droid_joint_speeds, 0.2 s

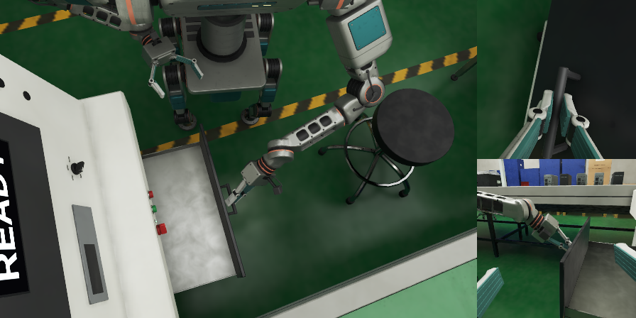R joints -23 57 -51 135 44 57 90, 282 -165 684, 87 48 -8, 49 -85 20, 144. L joints 73 25 -83 90 43 -36 102, 655 -33 519, 42 -61 -67, 11 -70 71, 11. Torso joints 113. Camera 917 -165 1906, -28 12 -95, 13 99 9

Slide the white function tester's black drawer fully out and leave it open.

[0.00, 0.00, 0.00, 0.00, 0.00, 0.00, 0.00, 0.00, 0.00, 0.29, -0.04, 0.17, 0.06, 0.14, -0.11, 1.00, 0.000]
